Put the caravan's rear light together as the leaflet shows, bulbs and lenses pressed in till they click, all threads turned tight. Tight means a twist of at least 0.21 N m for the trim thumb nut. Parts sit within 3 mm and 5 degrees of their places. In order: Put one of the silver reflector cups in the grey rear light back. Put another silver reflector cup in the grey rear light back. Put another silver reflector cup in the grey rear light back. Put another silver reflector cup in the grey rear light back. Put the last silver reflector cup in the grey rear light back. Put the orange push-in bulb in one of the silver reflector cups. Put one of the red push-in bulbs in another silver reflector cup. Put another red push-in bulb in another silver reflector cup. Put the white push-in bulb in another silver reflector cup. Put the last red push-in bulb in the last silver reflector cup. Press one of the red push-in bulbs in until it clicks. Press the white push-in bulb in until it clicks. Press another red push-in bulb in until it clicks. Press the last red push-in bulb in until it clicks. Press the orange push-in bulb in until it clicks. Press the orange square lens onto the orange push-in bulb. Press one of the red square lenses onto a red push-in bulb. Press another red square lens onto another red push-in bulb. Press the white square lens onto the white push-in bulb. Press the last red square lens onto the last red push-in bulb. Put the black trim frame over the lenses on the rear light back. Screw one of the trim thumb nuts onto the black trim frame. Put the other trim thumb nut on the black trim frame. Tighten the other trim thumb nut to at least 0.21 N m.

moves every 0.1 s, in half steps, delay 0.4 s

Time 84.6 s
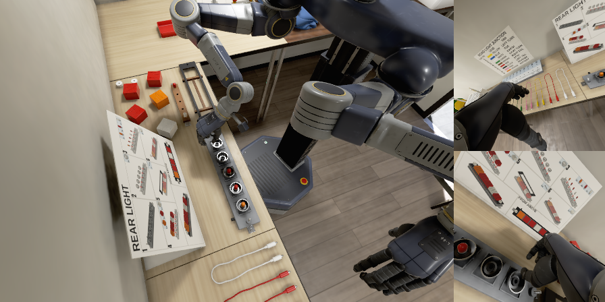C560 R489682368500600500406500465007t515531623i516563625m506543573r490540565l478539559e472606439 L582623265500600500579500561096t515512623i521394624m504394625r487393622l472396602e549583325

R442498585e546470596
R455500568e539472571
R467498548e529480543
R482498526e515488524
R495500508e504498505
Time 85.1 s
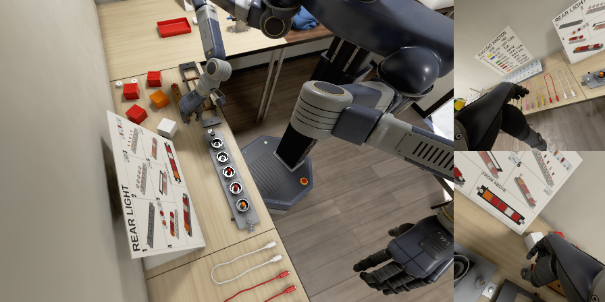C560 R473682390500600500406500465011t515528624i515565625m506544574r490540566l478539560e478597471 L582623265500600500579500561096t515512623i521394624m504394625r487393622l472396602e549583325

hold
hold
R503498501
hold
hold
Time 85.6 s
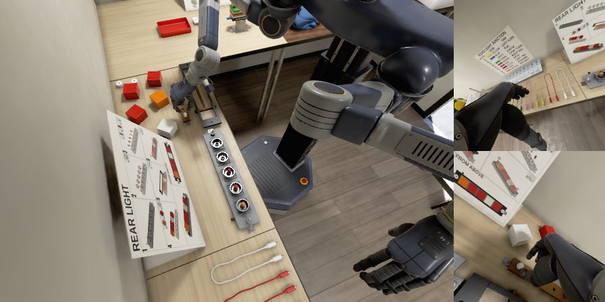C560 R463682404500600500406500465010t515529625i515565625m506544574r490540566l478539560e486593483 L582623265500600500579500561096t515512623i521394624m504394625r487393622l472396602e549584325

hold
hold
hold
R504498499
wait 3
R502510499
R502522499
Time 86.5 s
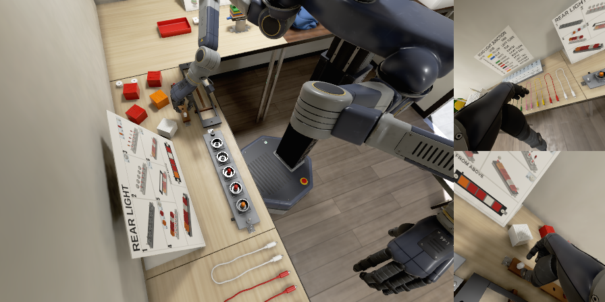C560 R464682404500600500406500465010t515529625i515565625m506544574r490540566l478539560e485593483 L582623265500600500579500561096t515512623i521394624m504394625r487393622l472396602e549584325

R502526499
R503524501t500505500i500496500
R503516501t500506500
R503508501t500506500i501495500
Rt500505500i501495500
Rt500501500i500499500
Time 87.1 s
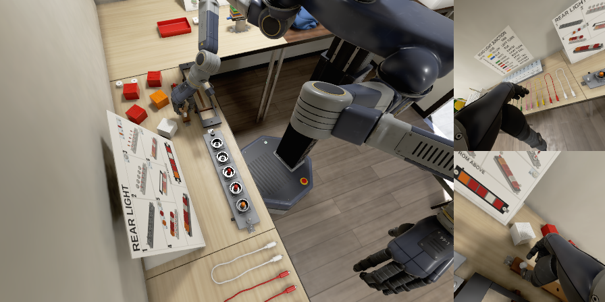C560 R464686404500600500406500465010t515529625i515565625m506544574r490540566l478539560e484597482 L582623265500600500579500561096t515512623i521394624m504394625r487393622l472396602e549584325

Rt500506498i500495498m500500499r500500499l501500499
R500496500t501511496i502490496m500500497r500500497l501500497
R502478499t501515495i502486495e500476496
R505454496m500500497r500500497l501500497e504458492
R518436480m500500497r500500497l501501497
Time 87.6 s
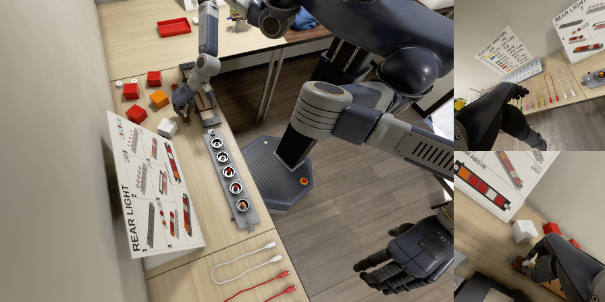C560 R464689404500600500406500465003t515534625i516561626m506544574r490540566l478539560e484600482 L582623265500600500579500561096t515512623i521394624m504394625r487393622l472396602e549584325

R533432462m500500497e493482486
R549448442t502514495m500500497r500500497l500500498
R560472427m500500497l500500498
R566488420m500500497r500501497l500500498e452520398
R568496418e458522381
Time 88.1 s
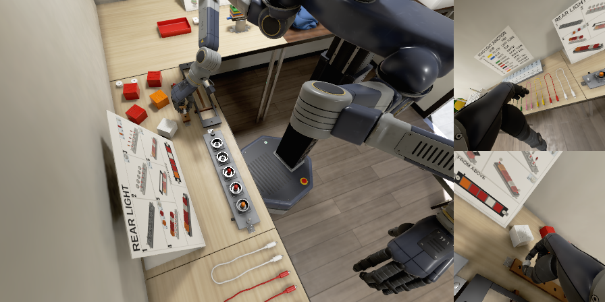C560 R465680402500600500406500465001t515536624i516559625m507544570r490540562l479539556e485592481 L582623265500600500579500561096t515512623i521394624m504394625r487393622l472396602e549583325

R570500417m500500497r500501498l500501499e468526373
R570500417e481524373
R568500419e494524374
R566504420m500501499r499501499l500501499e504522379
R562514426e514526388
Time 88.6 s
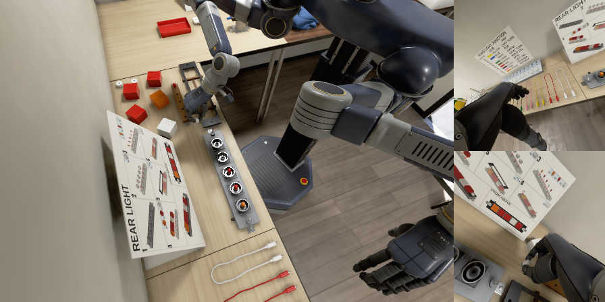C560 R481672382500600500406500465001t515536624i516560625m507544566r490541558l479540552e475596459 L582623265500600500579500561096t515512623i521394624m504394625r487393622l472396602e549583325

R553524436e520530405
R536534459r500502499
R518538480
R507526495
hold
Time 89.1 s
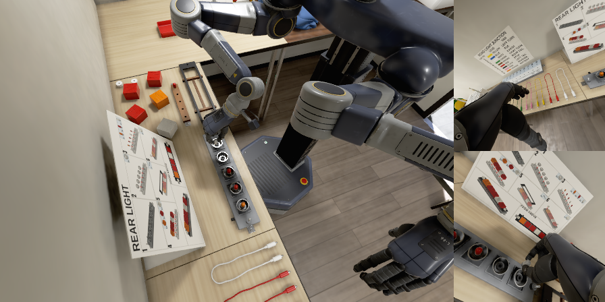C560 R499674360500600500406500465001t515536624i516560625m507545563r490542556l478541551e474603426 L582623265500600500579500561096t515512623i521394624m504394625r487393622l472396602e549583325

R501500502
hold
hold
R503508501
R503516503
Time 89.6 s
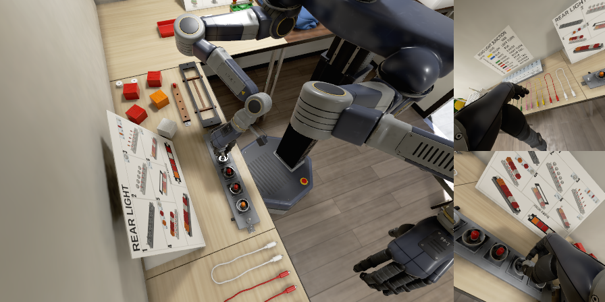C560 R504681354500600500406500465001t515536624i516560625m507545563r490543556l478542551e476609416 L582623265500600500579500561096t515512623i521394624m504394625r487393622l472396602e549583325

R503516503
R501514502
R501508502
hold
hold
hold
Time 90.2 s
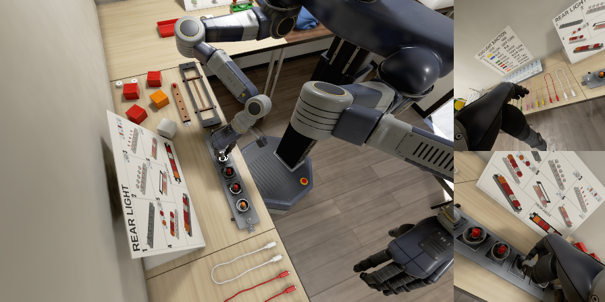C560 R504684354500600500406500465001t515536624i516560625m507545563r490543556l478542551e477611416 L582623265500600500579500561096t515512623i521394624m504394625r487393622l472396602e549583325

hold
R500498504
hold
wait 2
R501500502
R501502502t502510497i502490497
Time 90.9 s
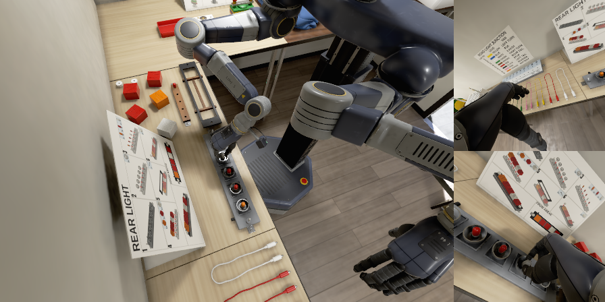C560 R504685354500600500406500465001t515536624i516560625m507545563r490543556l478542551e477611416 L582623265500600500579500561096t515512623i521394624m504394625r487393622l472396602e549583325

R501504502t501503499i501497499e502496495
Rt500499500i500501500
Rt499498500i499502500
Rt499497500i499503500
R501500502t500496500i500504500
R501496502t500492500i500507500m500498503r500498504l500499504
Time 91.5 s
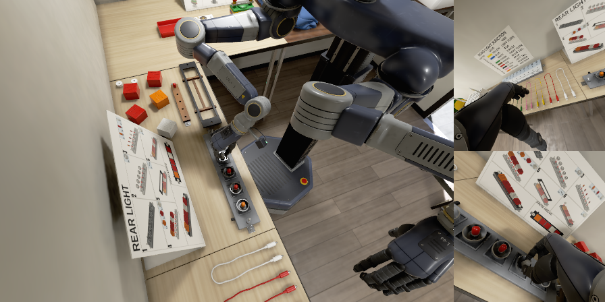C560 R504686354500600500406500465002t516535624i516560625m507545563r490543556l478542551e477611416 L582623265500600500579500561096t515512623i521394624m504394625r487393622l472396602e549583325

R500480504t500493500i500505500m500499503r500499503l500499503
R496464512m500498508r500498506l501498506
R477466542m499499507r500499504l500500503
R458478571t500502500i500497500m499500507r500499506l501499505e478472585
R449488587t500505499m500501503e481470605
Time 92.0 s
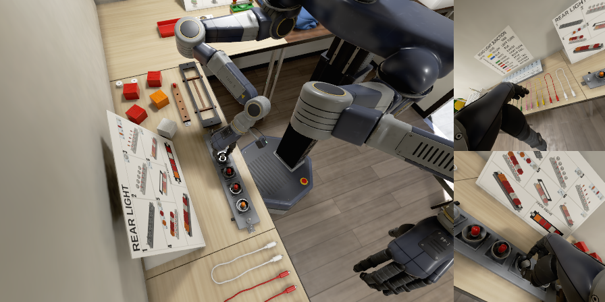C560 R504685354500600500406500465012t515528624i515567625m507544565r490542558l478541553e477611416 L582623265500600500579500561096t515512623i521394624m504394625r487393622l472396602e549584325

R447494592t500503500m500501502e488468617
R445498593t500504499i500497499e499470624
R447498592t501508498i501492498m500500498r500500498l500500498e511468628
R447498592t500501500i500498500m500501500r500499500l500500499e525468627
R446498590t500504499i500495499m500500499r500500499l500500499e538464620
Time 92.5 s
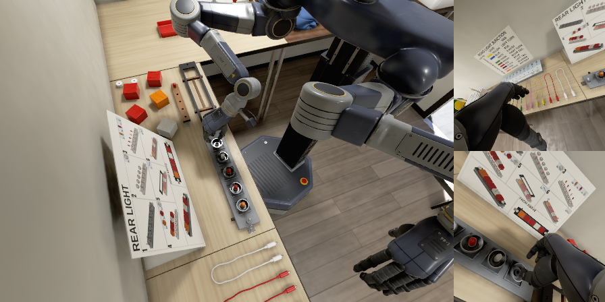C560 R496679367500600500406500465012t515527624i515567625m506543573r490541565l479539559e473604433 L582623265500600500579500561096t515512623i521394624m504394625r487393622l472396602e549584325

R446498590t499495501i499504501m500500502r500500501l500500501e550462618
R447500592m500500501r500500501e561466614
R447500592e572486614
R445498593t500498501
R445498593e579486582
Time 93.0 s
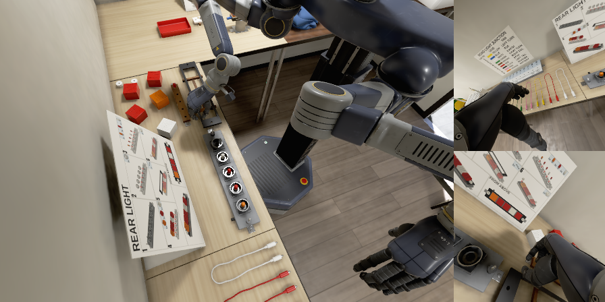C560 R479679395500600500406500465003t515534623i516560624m506544573r490540565l478539559e477595467 L582623265500600500579500561096t515512623i521394624m504394625r487393622l472396602e549583325

R446500590e575488566
R446500590e571492553
R448502590e562492541
R450504584e550500533
R457508573e537506525
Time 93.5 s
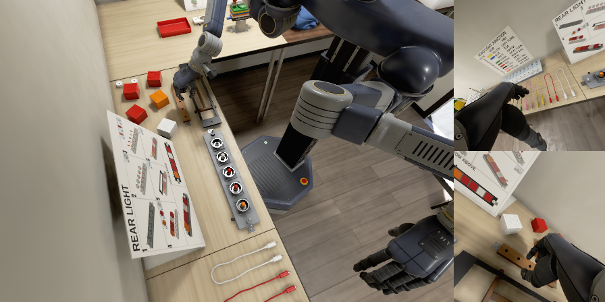C560 R464679420500600500406500465011t515528624i515565625m506544574r490540566l478539559e498589496 L582623265500600500579500561096t515512623i521394624m504394625r487393622l472396602e549583325

R468512557
R478514540
R489510521
hold
hold
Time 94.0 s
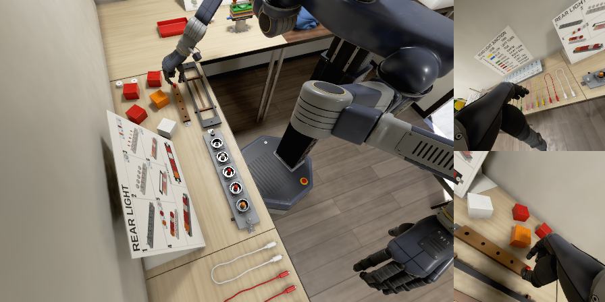C560 R450680442500600500406500465011t515528624i515565625m506544574r490540566l478539559e513588506 L582623265500600500579500561096t515512623i521394624m504394625r487393622l472396602e549584325

R502498499
hold
hold
hold
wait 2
R504498499
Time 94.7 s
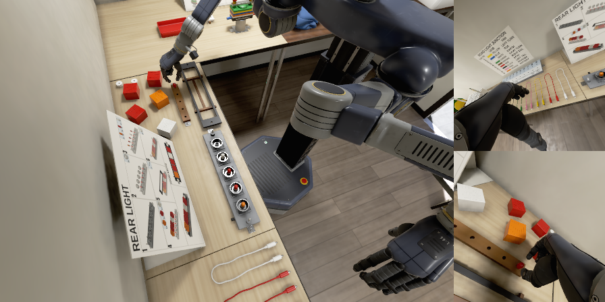C560 R448682446500600500406500465011t515528624i515565625m506544574r490540566l478539559e514588507 L582623265500600500579500561096t515512623i521394624m504394625r487393622l472396602e549584325

hold
R504498499
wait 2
R502510499
R502522499
R503526501
R503524501t500505500i500497500
R503516501t500506500i500496500
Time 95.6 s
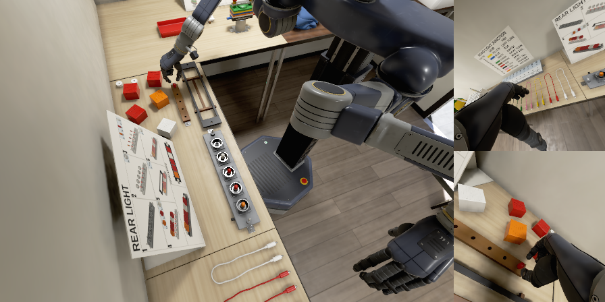C560 R448682446500600500406500465011t515528624i515565625m506544574r490540566l478539559e514588507 L582623265500600500579500561096t515512623i521394624m504394625r487393622l472396602e549584325

R503506501t500506500i500496500
Rt500505500i500496500
R502500499t500503500
Rt501505498i501495498
R502496499t501510496i501490496m500500497r500500497l501501498
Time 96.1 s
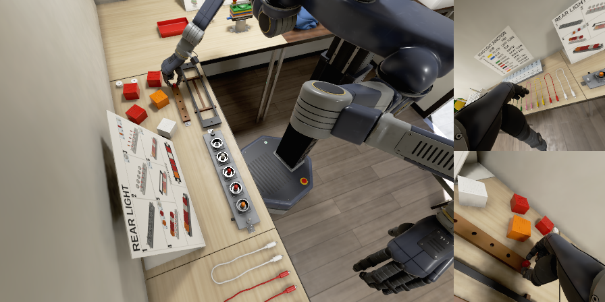C560 R448688446500600500406500465006t515532625i515562625m506544574r490540566l478539559e513595508 L582623265500600500579500561096t515512623i521394624m504394625r487393622l472396602e549584325

R502478499t501514495i502487495
R503456497m500500497r500500497l501501497
R515438482m500500497r500500497e511456496
R527430464t502513496m500500497r500500497l500500498e518480504
R539440445m500500497r500500497l500500498
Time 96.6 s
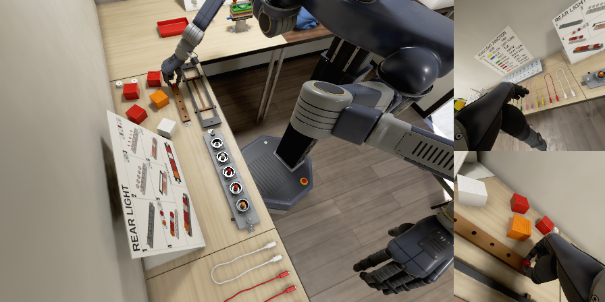C560 R448689446500600500406500465001t515535624i516560625m506544573r490540565l479539559e513595508 L582623265500600500579500561096t515512623i521394624m504394625r487393622l472396602e549584325

R548456429
R555472418m500500497r500501497l500501498
R556484415
R556492415m500500497r500501498l500501498e431524464
R558498415e419524449
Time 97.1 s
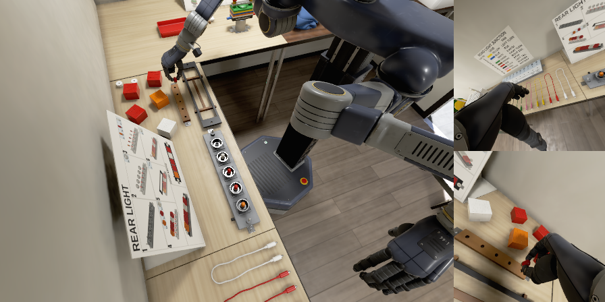C560 R453674439500600500406500465001t515536624i516560625m507544569r490540560l479540555e516588508 L582623265500600500579500561096t515512623i521394624m504394625r487393622l472396602e549584325

R558498415m500500497r500501499l500501498e414528434
R558498415e412528417
R558500415e413528402
R558500415m500501500r499501499e419530389
R558502415e428526375
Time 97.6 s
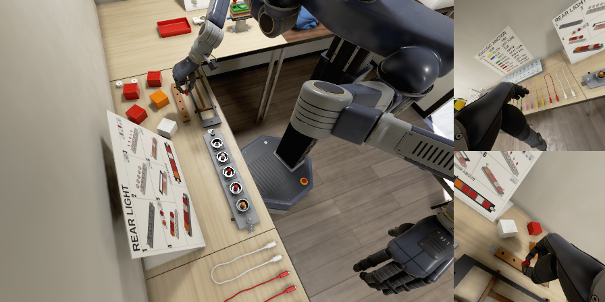C560 R468670415500600500406500465001t515536624i516560625m507544565r490541557l478541552e501594500 L582623265500600500579500561096t515512623i521394624m504394625r487393622l472396602e549583325

R559504417e442524366
R556510420e458528368
R553516423e473532376
R547526431e486534388 Le500504500
R541534442e498536407
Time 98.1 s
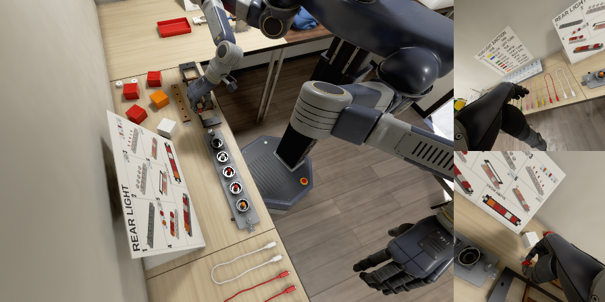C560 R483670392500600500406500465001t515536624i516560625m507545563r490542556l478542551e478601472 L582623265500600500579500561096t515512623i521394624m504394625r487393622l472396602e549584325

R527538462e503534439
R515538482e503526469
R507524495e502514489
R503508501e501504497
R503502501
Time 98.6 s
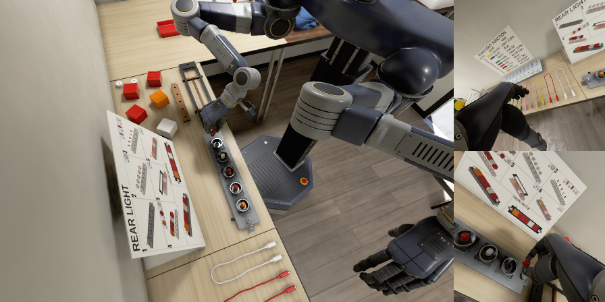C560 R495675373500600500406500465001t515536624i516560625m507545563r490543556l478542551e472610440 L582623265500600500579500561096t515512623i521394624m504394625r487393622l472396602e549584325

hold
hold
R501498502
hold
hold
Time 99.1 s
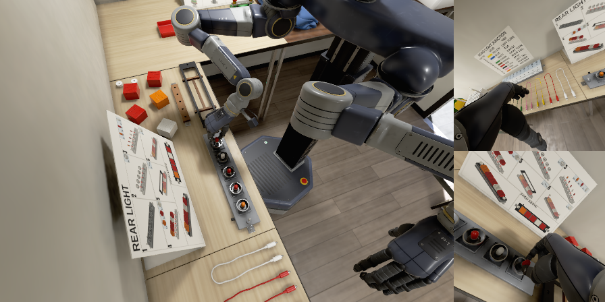C560 R498681369500600500406500465001t515536624i516560625m507545563r490543556l478542551e472614435 L582623265500600500579500561096t515512623i521394624m504394625r487393622l472396602e549583325

hold
hold
hold
R499500503
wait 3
R503506503
R506514504
R503518503
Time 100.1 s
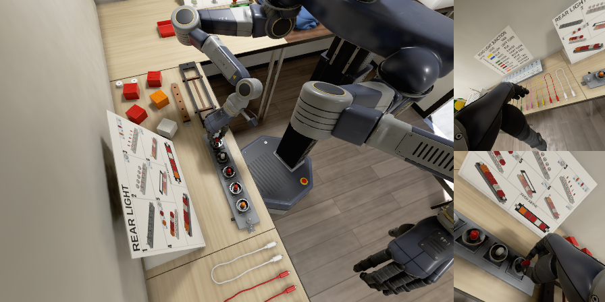C560 R498681369500600500406500465001t515536624i516560625m507545563r490543556l478542551e472614436 L582623265500600500579500561096t515512623i521394624m504394625r487393622l472396602e549583325

R503516501
R503508501
hold
hold
R501500502
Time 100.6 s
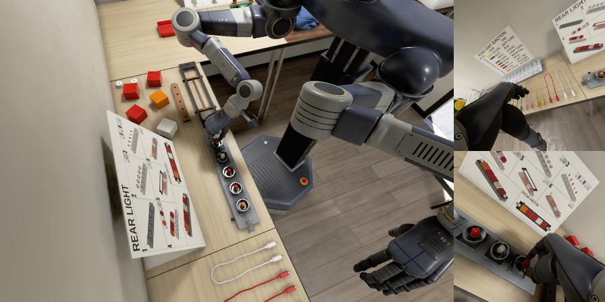C560 R498684370500600500406500465001t515536624i516560625m507545563r490543556l478542551e473615436 L582623265500600500579500561096t515512623i521394624m504394625r487393622l472396602e549583325

R501502502t501510497i502490497
R501502502t500503499i500497499
R501502502t500499500i500501500
R501502502t500498500i500502500
Rt500497500i500503500
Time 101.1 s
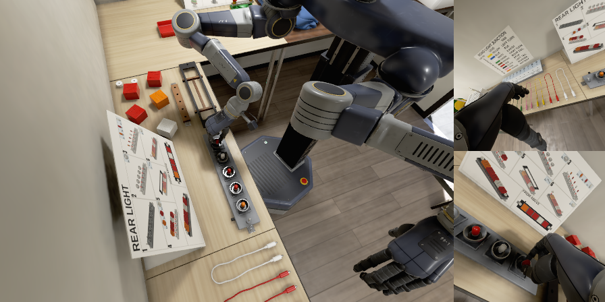C560 R498685370500600500406500465001t515536624i516560625m507545563r490543556l478542551e473616435 L582623265500600500579500561096t515512623i521394624m504394625r487393622l472396602e549583325

Rt500496500i500504500
R501496502t500492500i499507500m500498503r500500503l501498503
R501482502t500493500i500504500m500499504r500499504l501497504
R503466501i500503500m500498507r500498507l500499504e497476499
R503460501i500501500m500499507r500500504l500499502e496472501
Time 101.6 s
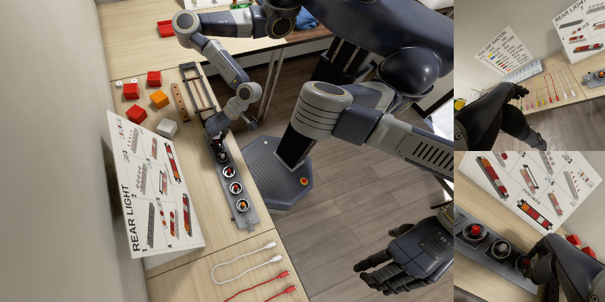C560 R498686370500600500406500465005t515534624i516562625m507545563r490543556l478542551e473616436 L582623265500600500579500561096t515512623i521394624m504394625r487393622l472396602e549583325

R503462501t500499500m499500506r500500503l500500502
R501476502m499500502r500500502
Rm500501502r500500502l501500502
R501498502r500500502
Rl500500502
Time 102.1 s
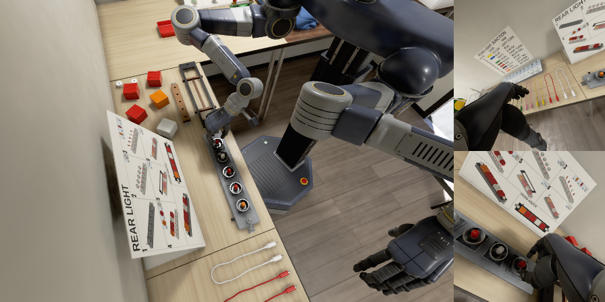C560 R498680370500600500406500465015t515526624i515569625m507543570r490541562l478540555e472613436 L582623265500600500579500561096t515512623i521394624m504394625r487393622l472396602e549584325

Rr500499501l500500502
Rr500499501
hold
Rt515505500i500508501m499499504r500500501
Rt540525492i500533497m498509530r500500517l501499506
Rt549544477i506560484m496551551r497527548l497508530
Rt534557462i510559474m497596530r493578545l487542543
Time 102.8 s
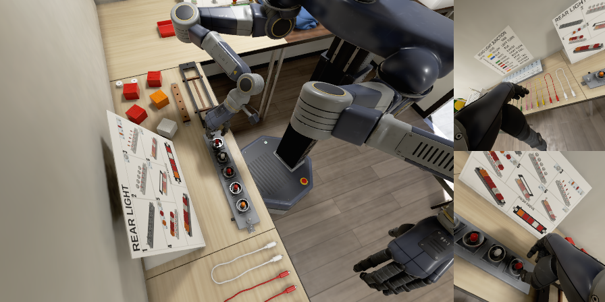C560 R498677370500600500406500465016t515525624i515569625m507544574r490540566l478539559e472611436 L582623265500600500579500561096t515512623i521394624m504394625r487393622l472396602e549584325

Rt500557456i509535479m500593497r493597513l480577520
Rt487537471i506513489r496573483l485568498
Rt489517486i503506494r499531481l495537485
Rt494505496i501504495m501508492r500510490l500511491
R503500501499500503500t497501501r500504496l500507493
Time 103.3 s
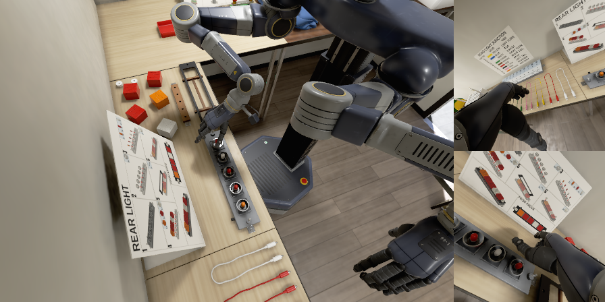C560 R498677370500600500406500465033t571577595i523634607m502617625r485592621l469563602e472611436 L582623265500600500579500561096t515512623i521394624m504394625r487393622l472396602e549584325

R500508500496500508500t498500501i500501498
R499520496494500513500m500501499
R498530494493500522500
R495538493490500529500
R495544491488500532500e516534445
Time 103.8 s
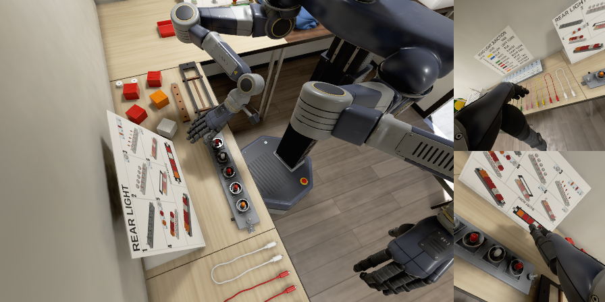C560 R498677369498600499406498465029t556604574i526643597m505653603r482645597l460622586e472611436 L582623265500600500579500561096t515512623i521394624m504394625r487393622l472396602e549584325

R497546491488500532500e519536442
R497542492486500533500e522540445
R498536494488500530500e525542452
R499536496491500522500e520536467
R499538496496500512500e515530482
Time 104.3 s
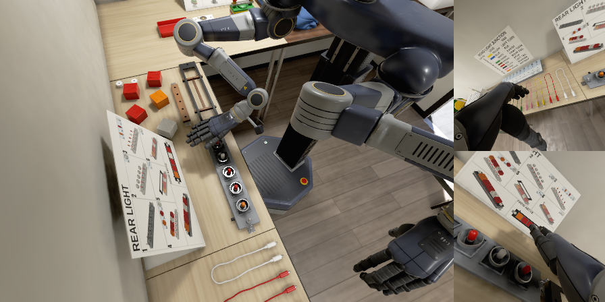C560 R496687367475596491410473466029t556604574i526644596m505653602r482645597l460623585e474618426 L582623265500600500579500561096t515512623i521394624m504394625r487393622l472396602e549584325

R499540498498500505500e513526489
R500542500e511524494
R500546500e509524497
R500544500e510524498
R501534504
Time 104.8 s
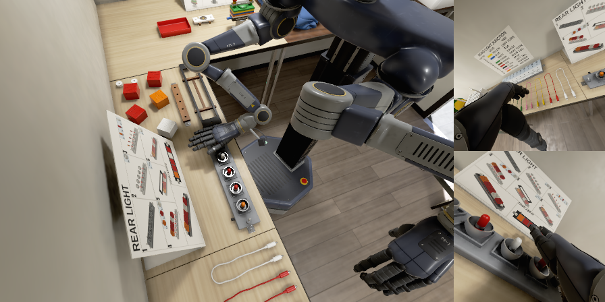C560 R494698365456588484417453469029t556604574i526644596m505653602r482645597l460623585e480628415 L582623265500600500579500561096t515512623i521394624m504394625r487393622l472396602e549584325

R500532504
R499532503
hold
R499526503
R499502503
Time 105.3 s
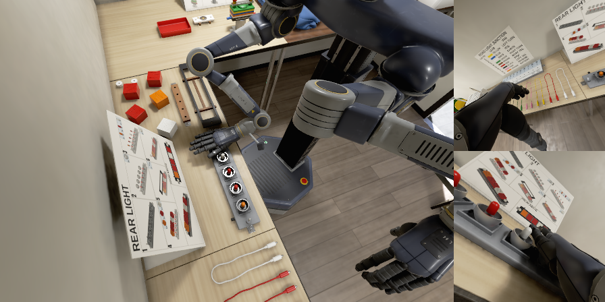C560 R494703365455587483418452470029t556604574i526644596m505653602r482645597l460623585e482632414 L583623265500600500579500561096t515512623i521394624m504394625r487393622l472396602e549583325

R498476501
R500464496e496482495
R507466489e500482487
R517480466e511496472
R523492447e523508459
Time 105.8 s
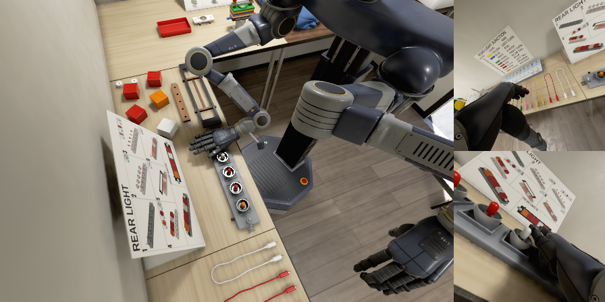C560 R494703365457589484417454469029t556604574i526644596m505653602r482645597l460623585e481632415 L582623265500600500579500561096t515512623i521394624m504394625r487393622l472396602e548584325

R524502442
R520510450
R511522472
R504532494
R501538504e509518497
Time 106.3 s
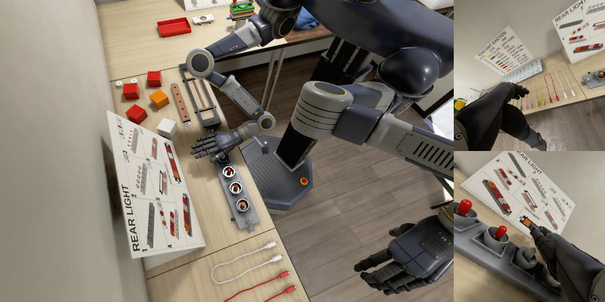C560 R497697356456588483417453469029t556604574i526644596m505653602r482645597l460623585e483630409 L583623265500600500579500561096t515512623i521394624m504394625r487393622l472396602e549583325

R499540503e511518496
R501534504e508514499
R500532506
hold
R498532505
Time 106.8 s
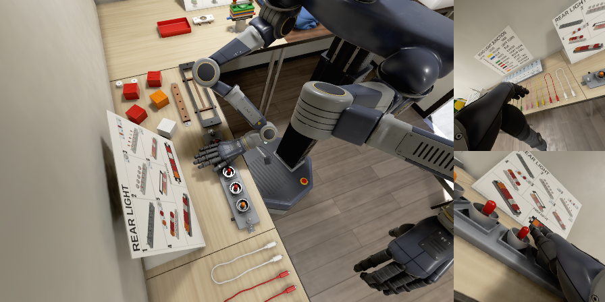C560 R499703350455588483418452470029t556604574i526644596m505653602r482645597l460623585e488635404 L583623265500600500579500561096t515512623i521394624m504394625r487393622l472396602e549584325

R498528505
R498502505
R497476503
R499464496e494480496
R507466489e501482487
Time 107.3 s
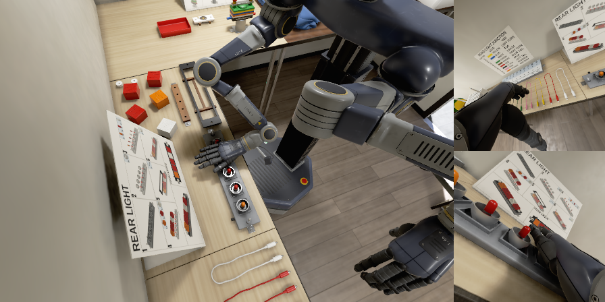C560 R500703350456588483417452470029t556604574i526644596m505653602r482645597l460623585e488635404 L583623265500600500579500561096t515512623i521394624m504394625r487393622l472396602e548584325

R519480465e516494473
R525492442e530502459
R524504438
R521510447
R511520472
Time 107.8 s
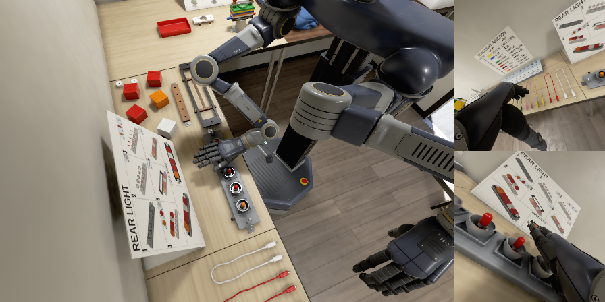C560 R500698348456588483417453469029t556604574i526644596m505653602r482645597l460623585e487632404 L582623265500600500579500561096t515512623i521394624m504394625r487393622l472396602e549584325

R504532494
R501540502e512518498
R501540502e512516498
R501536504
hold
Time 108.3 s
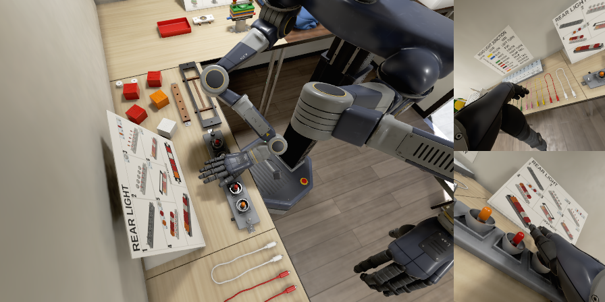C560 R505701335456588484417453469029t556604574i526644596m505653602r482645597l460623585e495634395 L582623264500600500579500561096t515512623i521394624m504394625r487393622l472396602e549583325

hold
hold
R498502505
R497476503
R499464496e495480493
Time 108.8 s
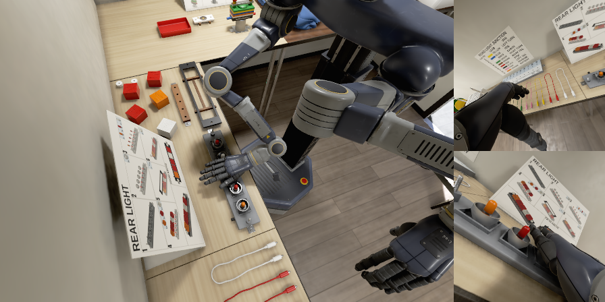C560 R505703334455588482418452470029t556604574i526644596m505653602r482645598l460623585e497636395 L583623265500600500579500561096t515512623i521394624m504394625r487393622l472396602e549584325

R507466489
R519480465
R524492442
R525502440e544502463
R519510448e541502468
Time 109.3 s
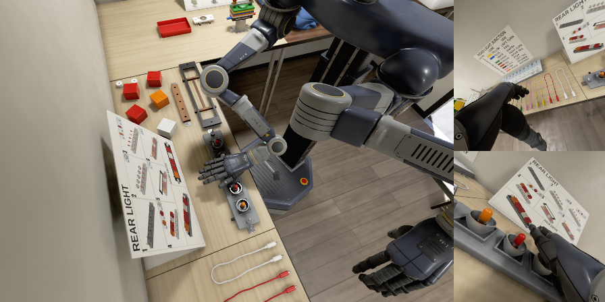C560 R505699334456588484417453469029t556604574i526644596m505653602r482645598l460623585e495634394 L582623264500600500579500561096t515512623i521394624m504394625r487393622l472396602e549584325

R510520471
R504532494
R501538504
R501540504
R502536506
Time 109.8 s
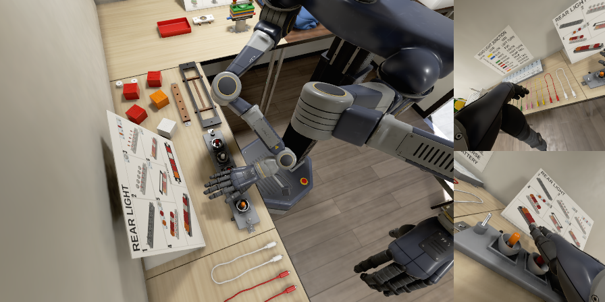C560 R511699319456588484417453469029t556604574i527644596m505653602r482645598l460623585e504634386 L582623264500600500579500561096t515512623i521394624m504394625r487393622l472396602e549583325

hold
hold
hold
R498504505e497494497
R500476504
